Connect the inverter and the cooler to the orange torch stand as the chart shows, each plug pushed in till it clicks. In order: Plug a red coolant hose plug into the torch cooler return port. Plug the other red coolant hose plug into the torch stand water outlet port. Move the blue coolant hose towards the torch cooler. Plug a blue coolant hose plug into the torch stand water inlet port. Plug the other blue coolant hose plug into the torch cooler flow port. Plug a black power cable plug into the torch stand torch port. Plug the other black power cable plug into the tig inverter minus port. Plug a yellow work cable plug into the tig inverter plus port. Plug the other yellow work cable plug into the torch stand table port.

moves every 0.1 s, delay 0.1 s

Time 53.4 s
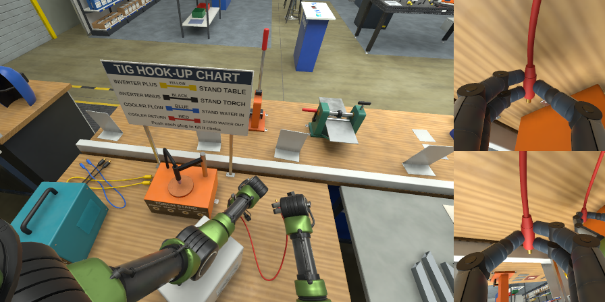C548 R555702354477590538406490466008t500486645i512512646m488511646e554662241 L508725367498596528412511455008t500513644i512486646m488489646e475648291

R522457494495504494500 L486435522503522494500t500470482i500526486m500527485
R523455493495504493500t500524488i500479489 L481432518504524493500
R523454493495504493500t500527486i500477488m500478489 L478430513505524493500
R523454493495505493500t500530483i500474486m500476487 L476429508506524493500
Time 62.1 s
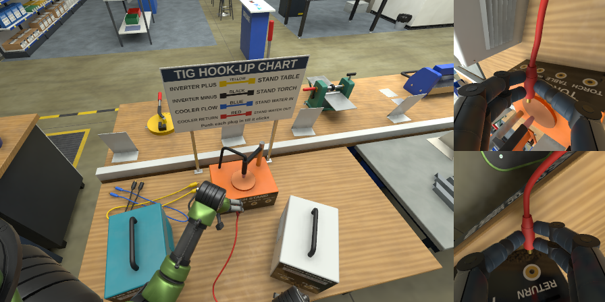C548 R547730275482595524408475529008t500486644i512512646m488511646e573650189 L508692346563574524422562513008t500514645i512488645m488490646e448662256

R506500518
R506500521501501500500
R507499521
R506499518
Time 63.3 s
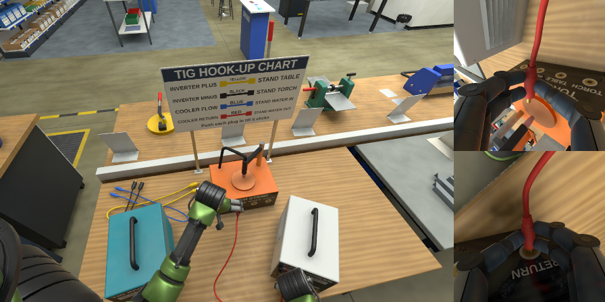C548 R552730287482595525408475530008t500487644i512512646m488511646e563654196 L508692346563574524422562513008t500514645i512488645m488490646e448662256

hold
hold
hold
hold
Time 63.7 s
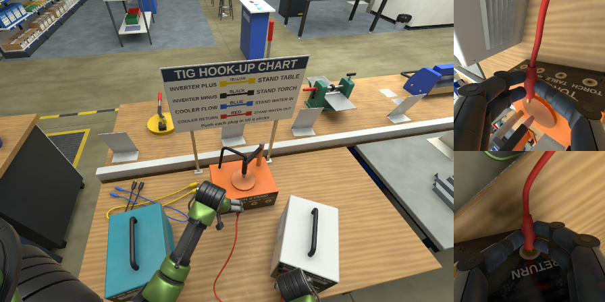C548 R551730287482595526408475530008t500487644i512512646m488511646e563654196 L508692346563574524422562513008t500514645i512488645m488490646e448662256

hold
hold
R501499503
R502499505 Lt500478489i500517492
R502499507
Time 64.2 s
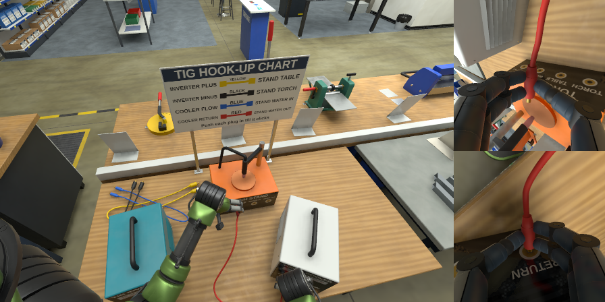C548 R551730287482595526408475530008t500487644i512512646m488511646e563654196 L508692346563574524422562513008t500514645i512488645m488490646e448662256

R502499509
R503499509
R503499510
R503499511
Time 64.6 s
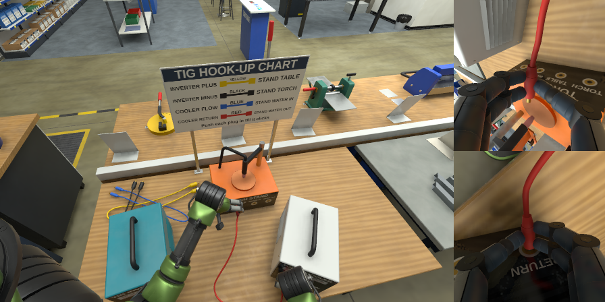C548 R552730289482595525408475530008t500487644i512512646m488511646e562655198 L508692346563574524422562513008t500514645i512488645m488490646e448662257

R504499513t500532480i500475487m500474486
R504500514
R505500515
R504499514
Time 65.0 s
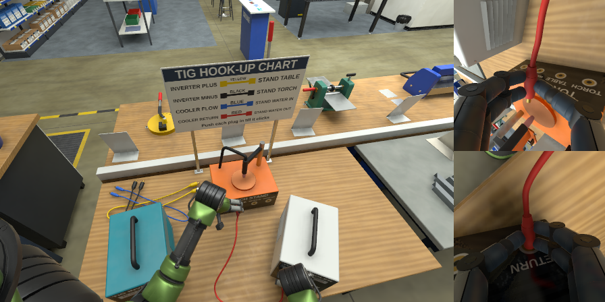C548 R553730291482595525408475529008t500487644i512513646m488511646e561655199 L508692346563574524422562513008t500514645i512488645m488490646e449662257

R500500501501500500500
hold
hold
hold
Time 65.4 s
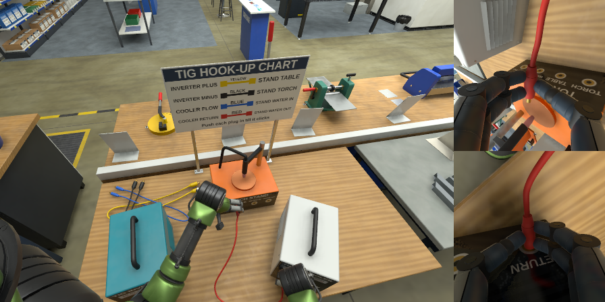C548 R553730290482595525408474529007t500487644i512513646m488511646e561655199 L508692346563574524422562513008t500514645i512488645m488490646e449662257

hold
hold
hold
hold
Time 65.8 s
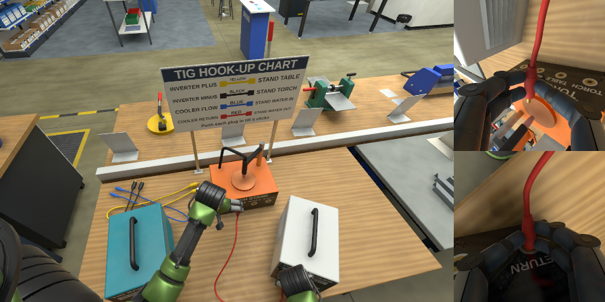C548 R553730290482595525408474529007t500487644i512513646m488511646e561655198 L508692346563574524422562513008t500514645i512488645m488490646e448662256

hold
hold
hold
Lt500477488m500517492
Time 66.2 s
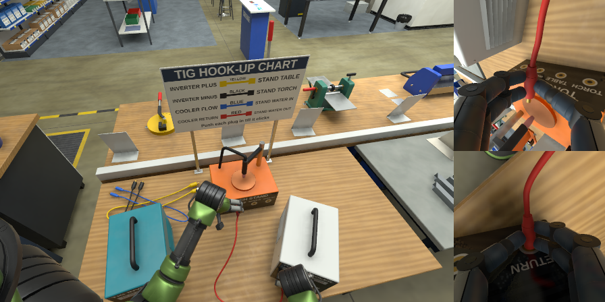C548 R553730290481595525408474529007t500487644i512513646m488511646e561655198 L508692346563574524422562513008t500514645i512488645m488490646e448662256

hold
hold
R499499500501501499500
R498499499t500524487i500480491m500480491
R498499498t500509496i500493497m500493497
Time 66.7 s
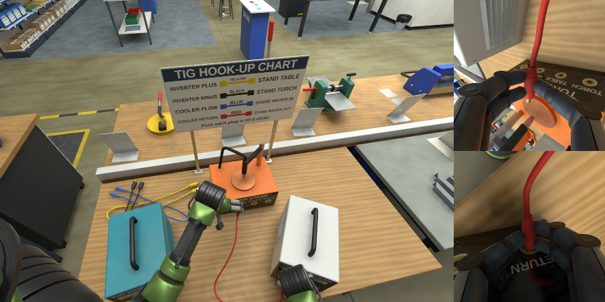C548 R552730289482595526408475529007t500487644i512513646m488511646e562655197 L508692346563574524422562513008t500514645i512488645m488490646e448662256

Rt500499500i500501500m500501500
Rt500498500i500502500m500502500
Rt500498500i500503500m500503500
Rt500497500i500504500m500504500
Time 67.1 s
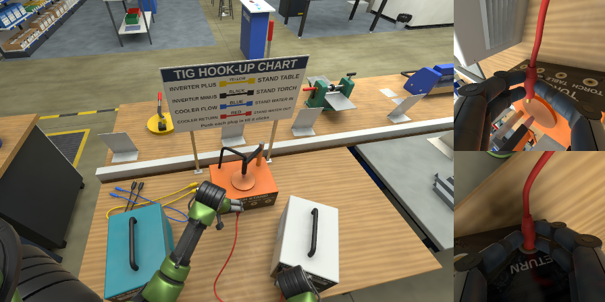C548 R552730289483595526408475530013t500484644i512515646m488513646e562655197 L508692346563574524422562513008t500514645i512488645m488490646e448662256

Rt500494500i500506500m500508500
R500500499t500492500
Rt500496501
hold
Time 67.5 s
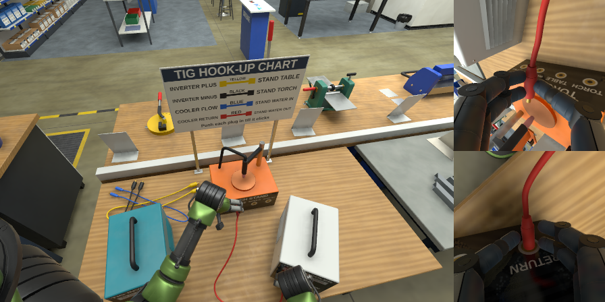C548 R552730289483595526408475530023t500479644i512520646m488519646e562655197 L508692346563574524422562513008t500514645i512488645m488490646e448662256

hold
R500497498
R500493496 L500500499
R501486492500500501500 L502504500
R501480489500499501500 L506511501500501500500
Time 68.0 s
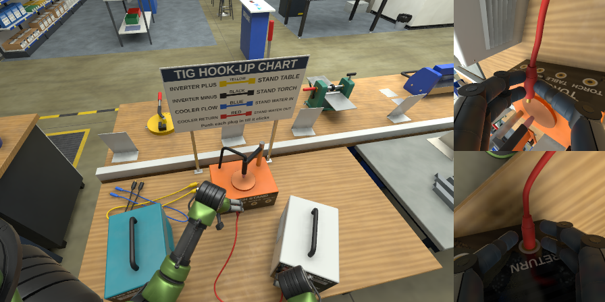C548 R552729288483595526408475530026t500478645i512521646m488521646e562654196 L508692346563574524422562513008t500514645i512488645m488490646e448662256

R501475485500498502500 L513524504499502500500
R501472483500497502500 L520536506499503500500
R501471484500497503500 L529546510499504499500
R501469487499496503500 L536550512498505499500t500474486i500519491m500520490
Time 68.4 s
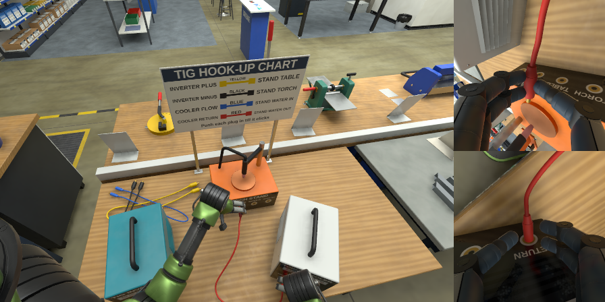C548 R553721284480595526408473528026t500478645i512521646m488521646e562652191 L512699347563574522423562514008t500514645i512488645m488490646e449662258

R501466491497496504500 L545545516497505498500t500471483i500522489m500522488
R502464495496495504500 L552537519496506497500t500468480i500524487m500525486
R503462499496495504500 L556529521495507496500
R503463500496496503500 L555525522495507496500t500469481m500525487
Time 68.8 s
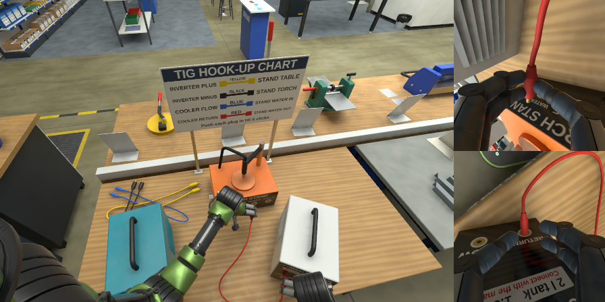C548 R553708281474594522408470524026t500478645i512521646m488521646e558650187 L529717353567573515426564517007t500513644i512488645m488490646e459659272

R503468500497497502500 L547524520495506496500
R502474500498497501500 L537524517496505497500
R501482499500498501500 L524520513497503497500
R500489499 L514515508498502498500
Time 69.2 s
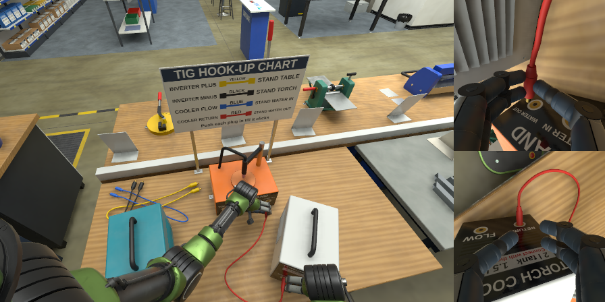C548 R554698281472594518408468522026t500478645i512521646m488521646e556651189 L543725359570571506429568519007t500513644i512488645m488490646e468654283

R499495499 L505508504
hold
Lt500474485i500521490m500521489
Lt500478489i500517493m500518492
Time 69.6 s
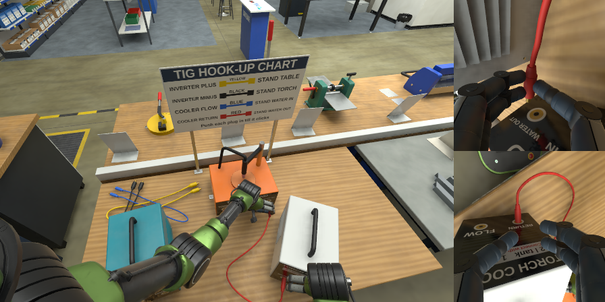C548 R554696281471594518408467521026t500478645i512521646m488521646e555652189 L547729361572570503431570519007t500513644i512488645m488490646e472650289

hold
hold
hold
hold
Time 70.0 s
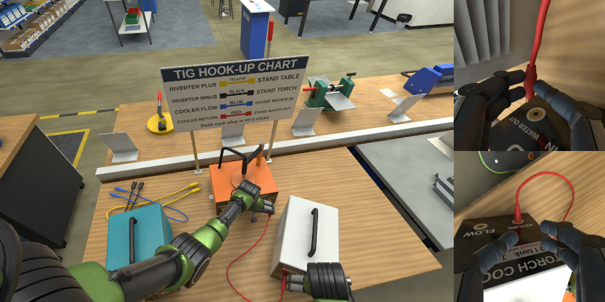C548 R554696281471594518408467521026t500478645i512521646m488521646e555652189 L547729361571570503431570519008t500513644i512487646m488489646e472650289

R498499498
hold
hold
R499500499
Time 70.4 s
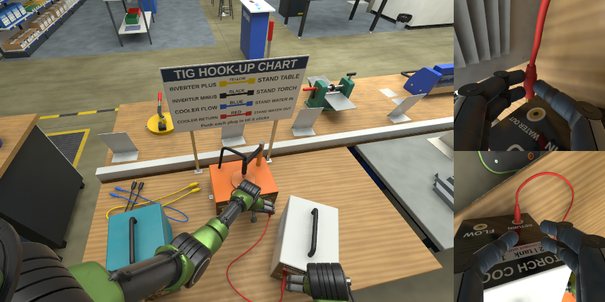C548 R554696281471594518408467521026t500478645i512521646m488521646e555651189 L547729361571570503431570519008t500513644i512487646m488489646e472650289

hold
hold
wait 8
L500499500500498500500
L500500501500494500500
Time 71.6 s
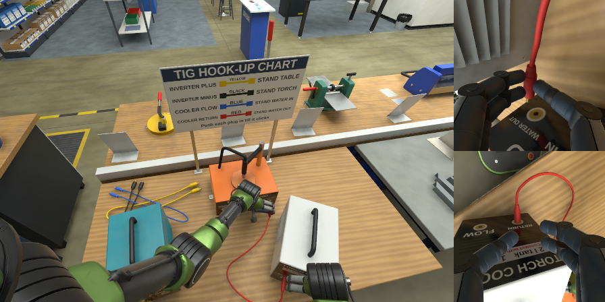C548 R554696281471594518408467521026t500478645i512521646m488521646e555651189 L547729361571570504431570518008t500513644i512487646m488489646e472650289

L501501502500489500500
L502501503500485499500
L503501504500481499500
L503501504500480499500
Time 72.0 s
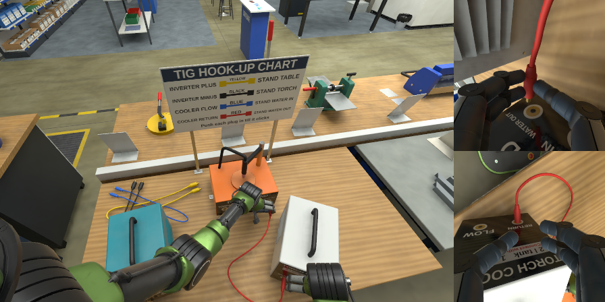C548 R554696281471594518408467521026t500478645i512521646m488521646e555651189 L548729363571570513429570509008t500513644i512487646m488489646e472650288

L503502505500480500500
L502502505500482500500
L502501506500486500500
L501500506500490499500
